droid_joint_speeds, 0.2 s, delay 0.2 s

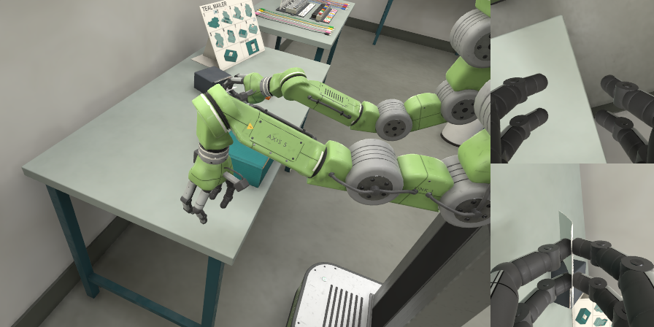R joints -12 -12 55 63 -15 -57 48, 702 -165 978, 87 -21 -45, 44 -10 89, 0, tips 18 -5 146, 18 6 146, -18 6 146, -18 -6 145. L joints 12 0 77 31 52 -139 -68, 546 297 943, 0 1 -100, 32 95 1, 47, tips 19 33 147, 18 -30 146, -18 -31 147, -18 31 147. Torso joints 719. Base. Camera 357 755 1506, 19 -74 -65, -92 -36 13

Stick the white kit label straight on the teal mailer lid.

[-0.36, -0.97, 0.21, 0.83, 0.05, -0.14, 0.03, 1.00, 0.000, 0.000, 0.000, 0.000, 0.000, 0.000, 0.000, 0.000, 0.000, 0.000, 0.000, 0.000, -0.50, 0.42, -0.36, -0.04, 0.01, -0.01, -0.65, 0.80, 0.000, 0.001, -0.007, 0.000, 0.001, -0.007, 0.000, 0.004, -0.007, 0.000, -0.004, -0.007, -0.012, 0.000, 0.000, 0.00]
